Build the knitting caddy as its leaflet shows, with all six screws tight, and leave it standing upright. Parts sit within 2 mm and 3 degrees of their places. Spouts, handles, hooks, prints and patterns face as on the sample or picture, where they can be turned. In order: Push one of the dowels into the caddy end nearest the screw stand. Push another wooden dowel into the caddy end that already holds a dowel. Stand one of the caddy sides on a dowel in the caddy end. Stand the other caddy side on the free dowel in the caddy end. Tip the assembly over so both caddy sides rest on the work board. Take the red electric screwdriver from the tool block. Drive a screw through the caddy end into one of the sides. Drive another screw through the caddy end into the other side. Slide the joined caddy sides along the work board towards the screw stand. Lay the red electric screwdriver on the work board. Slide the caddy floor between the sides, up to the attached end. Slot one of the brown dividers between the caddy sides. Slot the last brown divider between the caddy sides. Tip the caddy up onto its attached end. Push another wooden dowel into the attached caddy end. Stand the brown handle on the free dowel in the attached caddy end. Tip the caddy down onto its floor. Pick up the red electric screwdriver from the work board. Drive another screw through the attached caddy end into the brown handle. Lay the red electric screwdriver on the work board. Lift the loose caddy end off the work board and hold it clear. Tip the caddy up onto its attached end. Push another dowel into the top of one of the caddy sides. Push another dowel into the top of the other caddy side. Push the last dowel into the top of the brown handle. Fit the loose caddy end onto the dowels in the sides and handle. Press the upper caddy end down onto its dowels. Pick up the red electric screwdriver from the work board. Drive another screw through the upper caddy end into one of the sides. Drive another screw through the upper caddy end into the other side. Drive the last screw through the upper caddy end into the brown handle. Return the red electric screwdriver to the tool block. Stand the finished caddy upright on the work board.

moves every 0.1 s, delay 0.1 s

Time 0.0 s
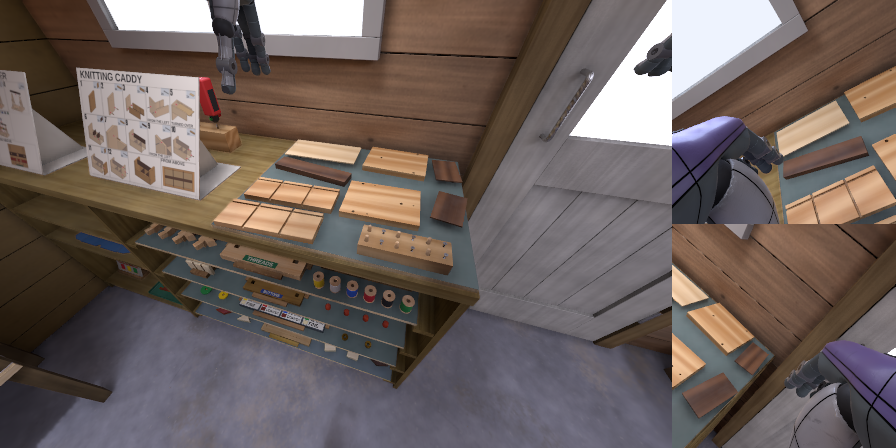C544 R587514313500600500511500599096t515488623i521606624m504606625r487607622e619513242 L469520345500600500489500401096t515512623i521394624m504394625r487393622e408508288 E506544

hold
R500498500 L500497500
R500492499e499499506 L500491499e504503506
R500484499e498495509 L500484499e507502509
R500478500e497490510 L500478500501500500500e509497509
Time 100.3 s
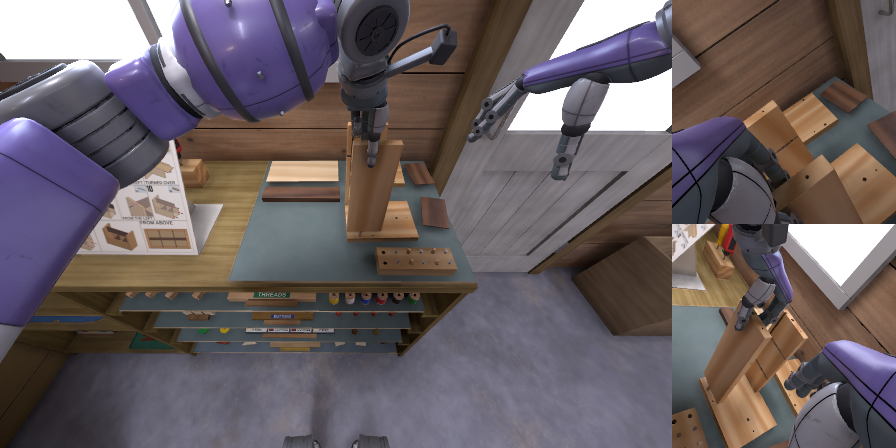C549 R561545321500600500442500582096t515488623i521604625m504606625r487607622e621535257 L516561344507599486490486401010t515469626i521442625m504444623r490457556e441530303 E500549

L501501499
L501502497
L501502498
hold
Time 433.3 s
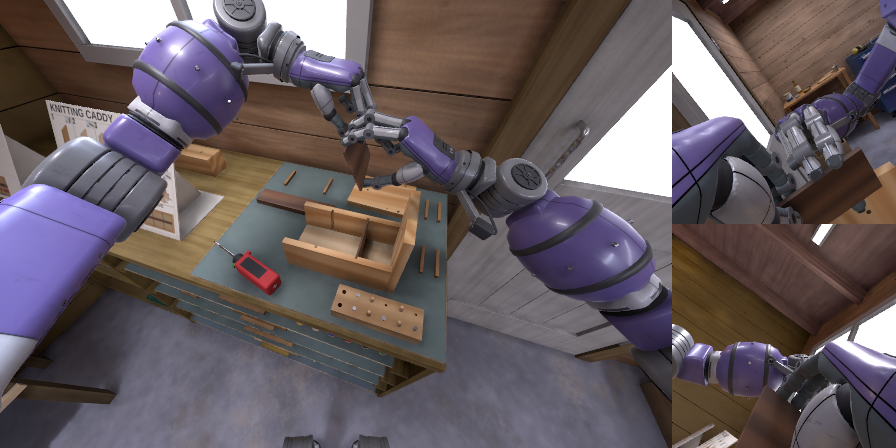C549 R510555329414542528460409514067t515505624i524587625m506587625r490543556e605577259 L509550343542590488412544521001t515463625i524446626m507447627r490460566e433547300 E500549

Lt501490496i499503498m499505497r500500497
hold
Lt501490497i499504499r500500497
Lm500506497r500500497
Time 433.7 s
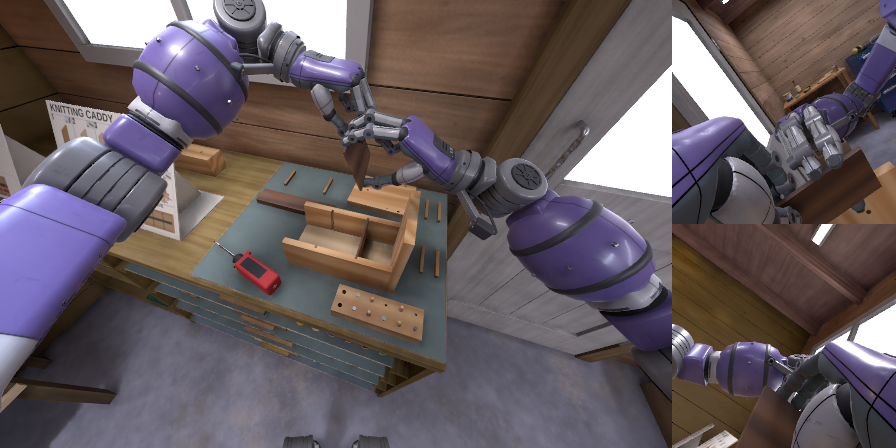C549 R510555329414542528460409514067t515505624i524587625m506588625r490543556e605577259 L509551343542590488412544521000t515462624i524446625m506447626r490459563e433547300 E500549

hold
Lr500500497
hold
Lr500499497
hold
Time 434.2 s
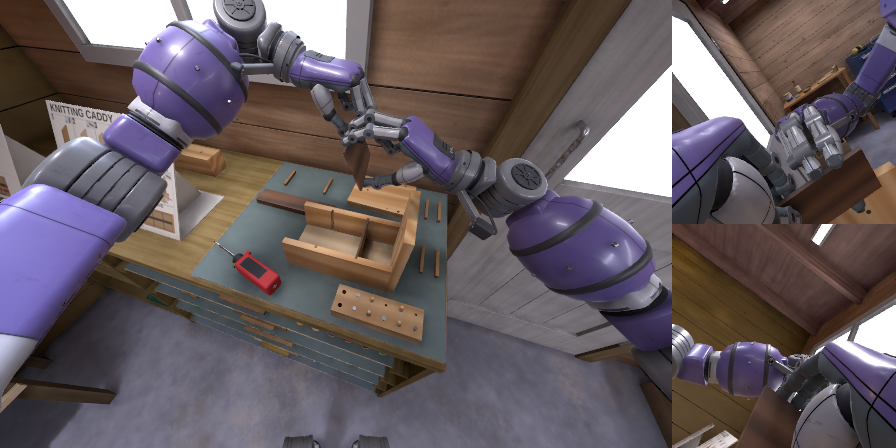C549 R510555329414542528460409514067t515505624i524587625m506588625r490543556e605577259 L509551343542590488412544521000t515462624i523447626m507447626r490459558e433547300 E500549

hold
Lr500499498
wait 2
Rt500506500i500496500m500498500
Rt499500500i500499500m500499500
Rt500499500i500501500m500501500
Rt500499500i500502500m500502500
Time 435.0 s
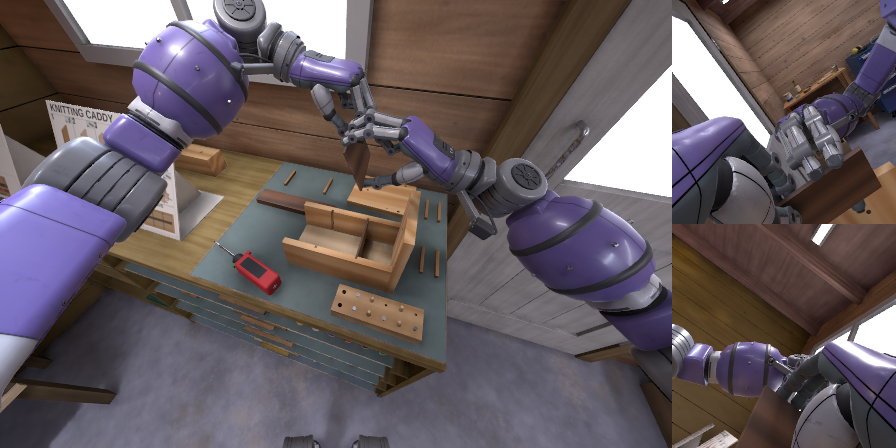C549 R510555329414542528460409514069t514503624i524587625m506588625r490543556e605577259 L509551343542590488412544521000t515462625i523447626m507447626r490458556e433547300 E500549

Rt501499500i500503500m500503500
Rt500498500i500503500m500503500
Rt500492500i500509500m500508500r500499504
Rt500490500i500509500m500510500r500499505
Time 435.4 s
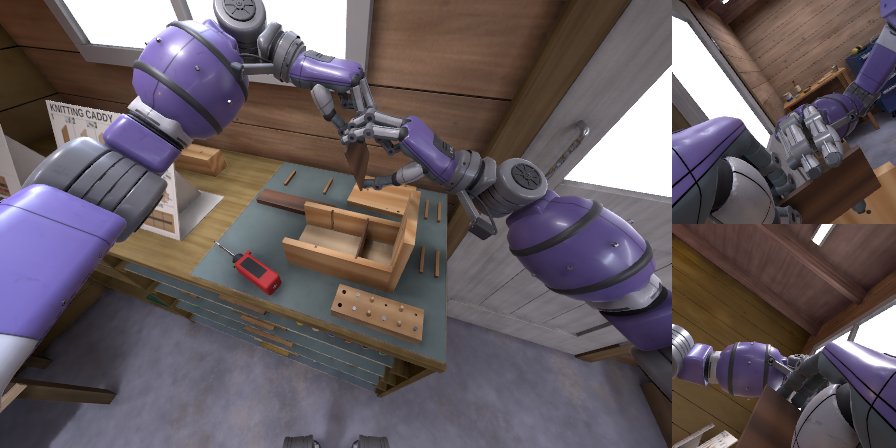C549 R510555329414542528460409514074t515501624i524591625m506591625r490543556e605577259 L509551343542590488412544521000t515462624i523446626m507447626r490458556e433547300 E500549

Rt500493500i500508500r500499505
Rr500499505
Rr500499505
Rr500499504
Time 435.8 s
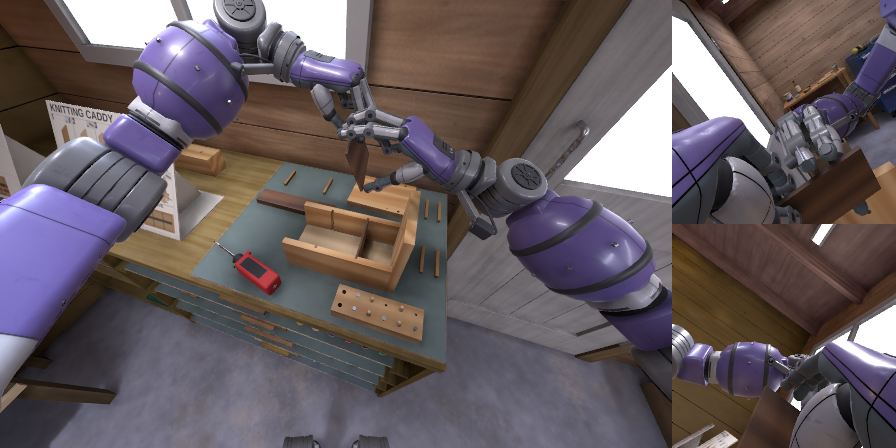C549 R510555329414542528460409514092t514493624i524600625m506600625r490541563e605577259 L509551343542590488412544521000t515462624i523446626m507447626r490458556e433547300 E500549

hold
hold
R502499499
R506498498
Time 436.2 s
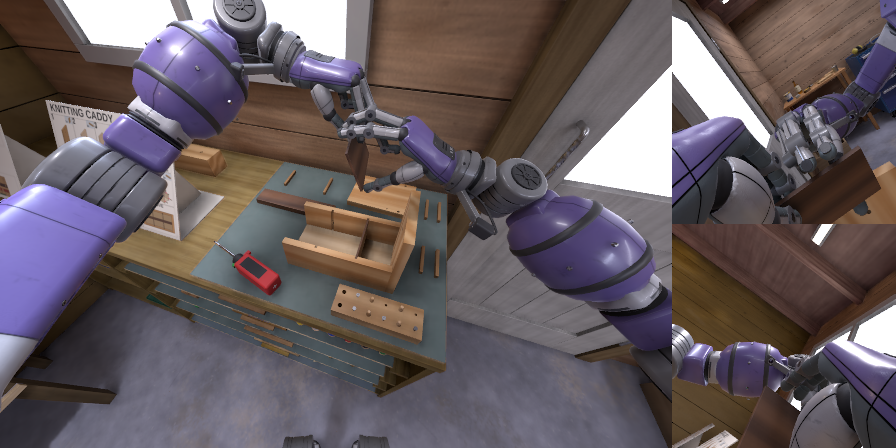C549 R510555329414542528460409514092t514493624i524600625m506600625r490541566e605577259 L509551343542590488412544521000t515462624i523446626m507447626r490458556e433547300 E500549

R509496497
R511495496
R509495497
R504497498
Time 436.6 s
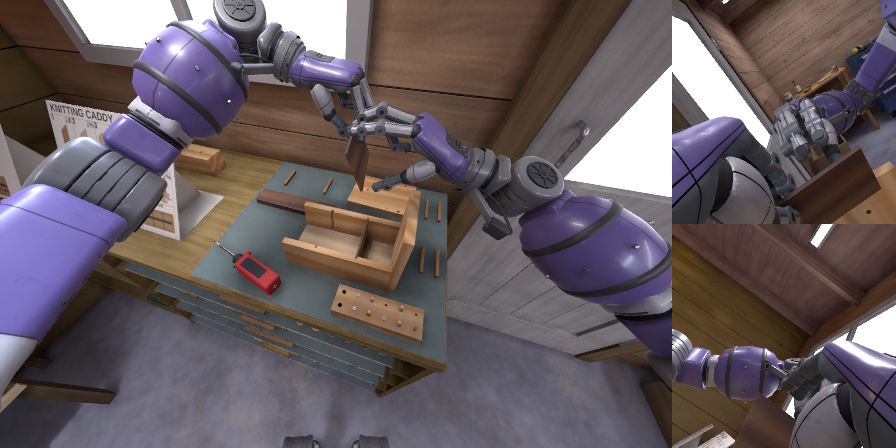C549 R514553328414542528460409514092t514493624i524600625m506600625r490541566e607575257 L509551343542590488412544521000t515462624i523446626m507447626r490458556e433547301 E500549

hold
hold
hold
R506498498500500499500 L497505499501500503500
R513495497499501498500e505497492 L494511499501501506500
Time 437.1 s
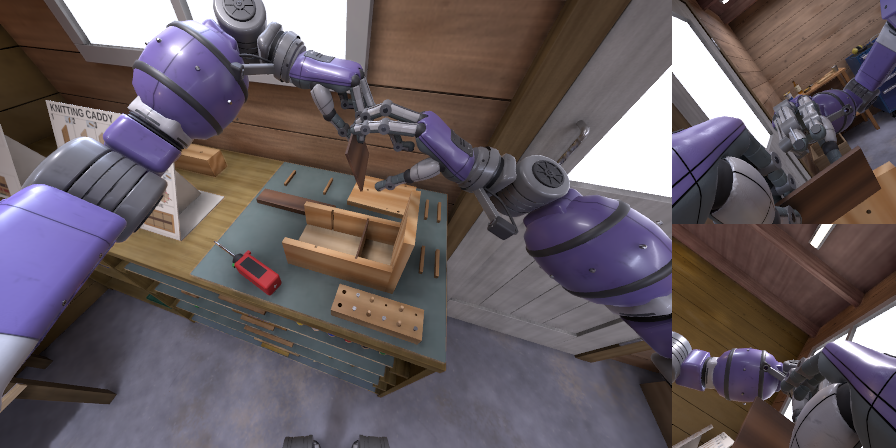C549 R514553328414542528460409514092t514493624i524600625m506600625r490541566e608575256 L509551343542590488412543521000t515462624i523446626m507447626r490458556e432547300 E500549

R519493495497503495500e512489488 L490520498502502510500
R522492495494505493500 L487527498503503514500
R522493495492506490500 L485533497503503517500
R521493497491507487500 L484535497503504518500
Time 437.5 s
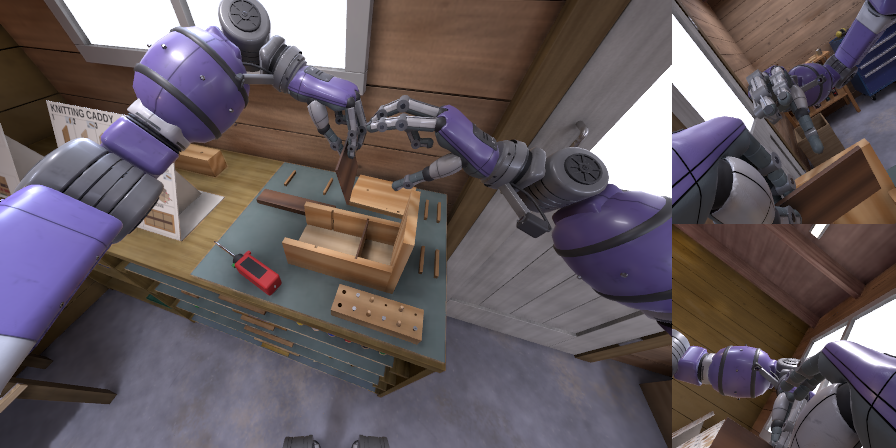C549 R523550326419551530453414521092t514493624i524600625m506600625r490541566e616565251 L503561342525596490407527525000t515462624i523446626m507447626r490458556e431547300 E500549

R520494497490508486500 L484536497503504517500
R520495497489509486500 L486534497503503514500
R519496497490509486500 L490531498502502510500
R520495498490508487500 L494528499501501506500
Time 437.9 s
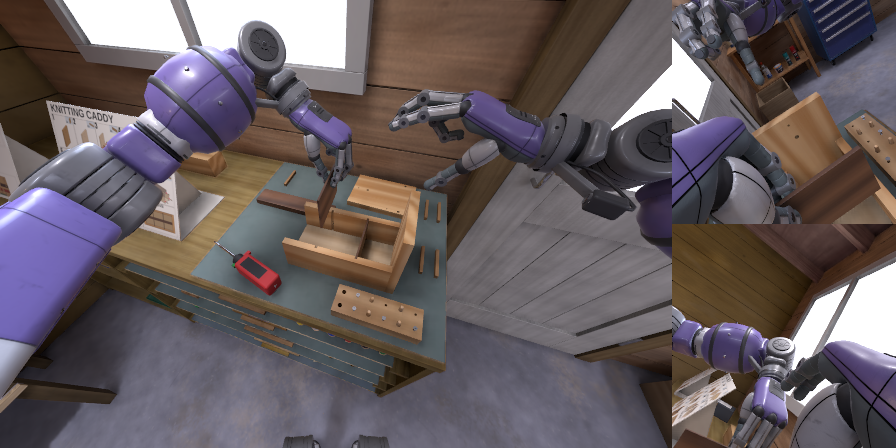C549 R532549325436571529441430540092t514493624i524600625m506600625r490541566e624545246 L496576341503600493405505530000t515462624i523446626m507447626r490458556e430549299 E500549

R520495498489508487500 L497521499501500503500
R520496498489509486500 L499513500
R519496498490509486500 L500505500
R519495499490509487500
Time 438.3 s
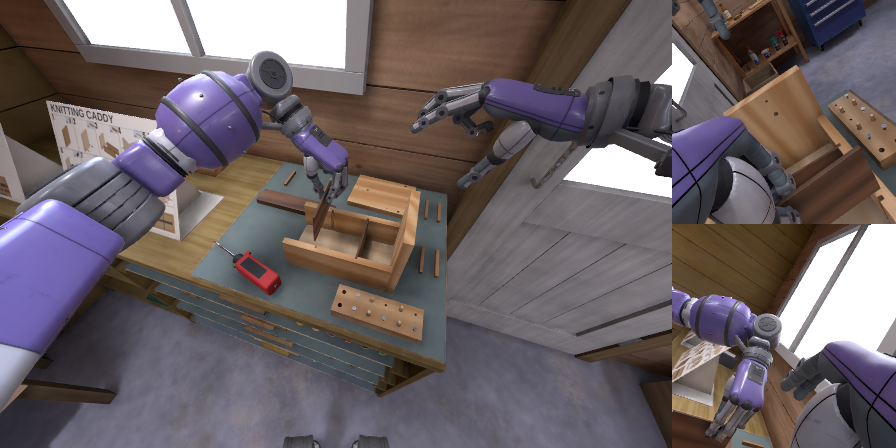C549 R542548323456586524434450557092t514493624i524600625m506600625r490541566e625538245 L495584341499600494405500530000t515462624i523446626m507447626r490458556e430552298 E500549

R519495499490509487500
R520496499490508486500
R519497499490508486500
R519497499489508486500
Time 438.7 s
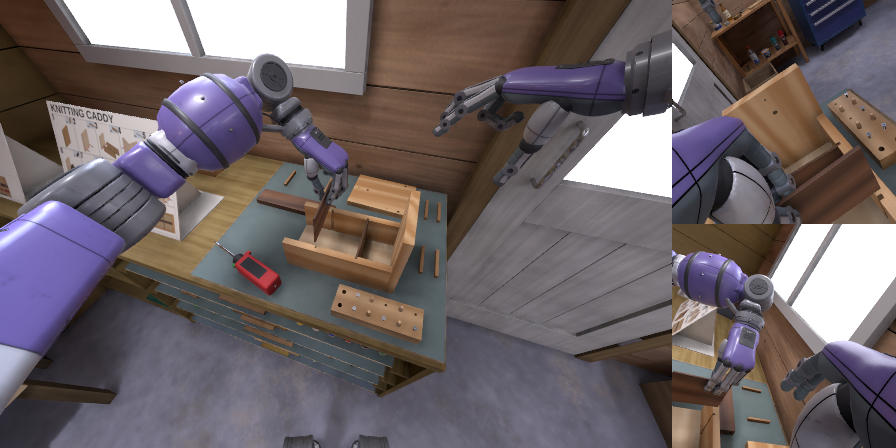C549 R551546323476596515435473571092t514493624i524600625m506600625r490541566e624537249 L495584341499600494405500530000t515462624i523446626m507447626r490458556e430552298 E500549

R518497499490508486500
R517497499491507487500
R513498499493506491500
R509499499495504494500
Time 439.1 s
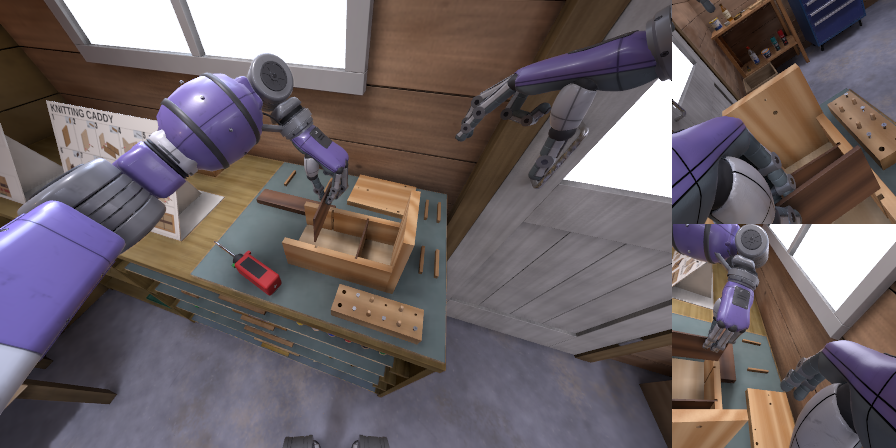C549 R559545322496600503440495580092t514493624i524600625m506600625r490541566e621536257 L495584341499600494405500530000t515462624i523446626m507447626r490458556e430552298 E500549

R504500499
R501500499499500498500
R500500500500500499500
hold
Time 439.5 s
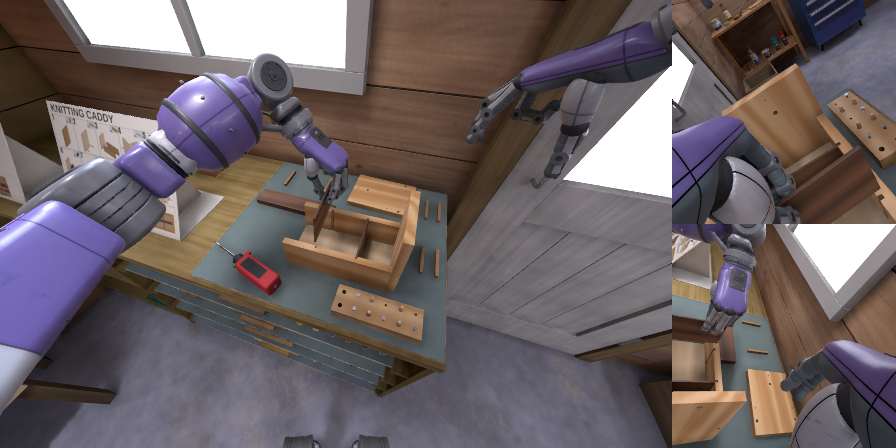C549 R561545322500600500442500582092t514493624i524600625m506600625r490541566e621536258 L495584341499600494405501530000t515462624i523446626m507447626r490458556e430552298 E500549

L500501500
L501504500498502500500
L501507500497504499500t499491497i500503499m499505498r500499500
R500500500 L501508500497504498500
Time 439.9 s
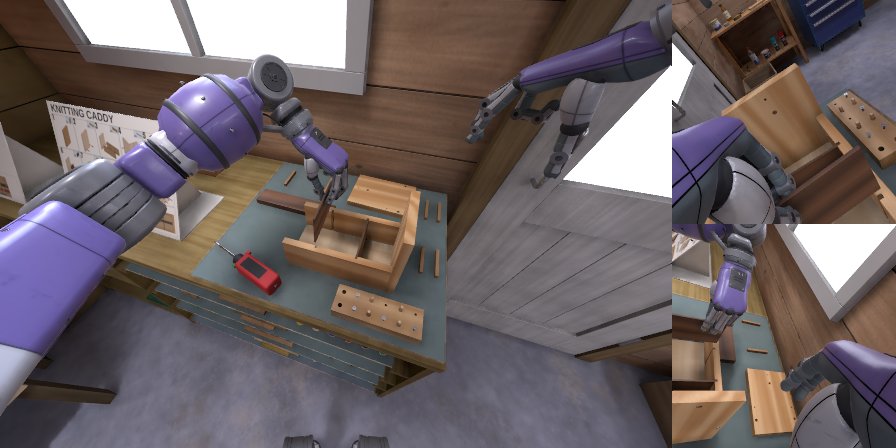C549 R561545322500600500442500582092t514493624i524600625m506600625r490541566e621536258 L495585341499600493405501532000t515462624i523446626m507447626r490458556e431552299 E500549

L501507500498503498500
L501504500499502499500
L500501500499501500500
L500500500
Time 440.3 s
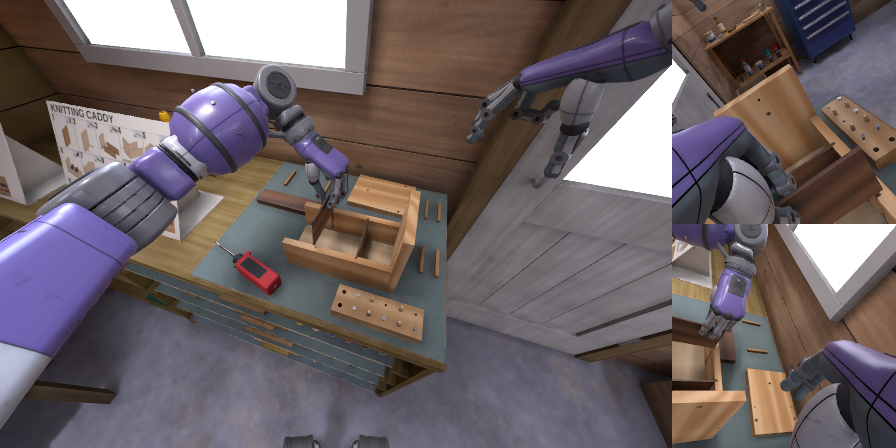C549 R561545322500600500442500582092t514493624i524600625m506600625r490541566e621536258 L496587341501599490407504536000t515462624i524446626m507447626r490457556e433553299 E500549

hold
hold
L500499500501498499500
L499499500502497498500
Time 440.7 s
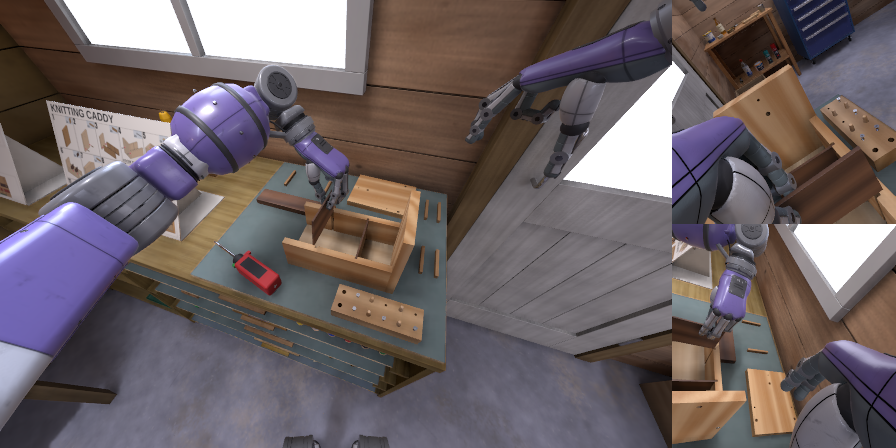C549 R561545322500600500442500582092t514493624i524600625m506600625r490541566e621536258 L496587341501599490406505535000t515462624i524446626m507447626r490457556e433553299 E500549

L499500500501498498500
Le496498499
hold
hold
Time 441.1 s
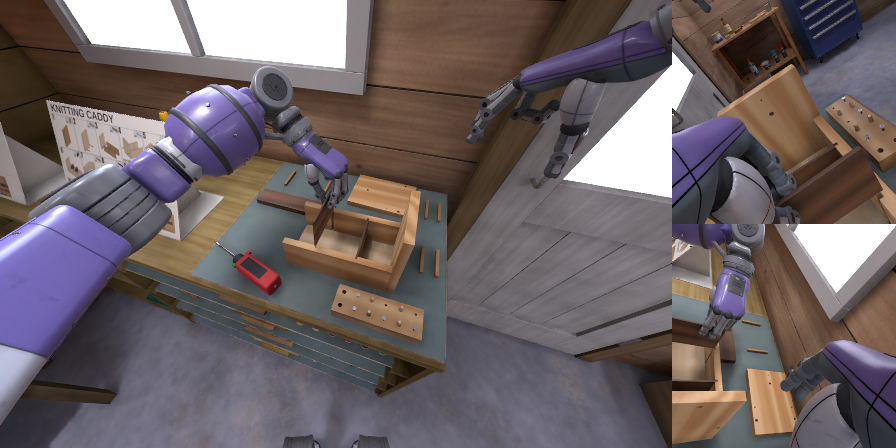C549 R561545322500600500442500582092t514493624i524600625m506600625r490541566e621536258 L496587341503600491406506533000t515462624i524446626m507447626r490457556e431553298 E500549

hold
L499501500
L500502500
L500503501t501491497
hold
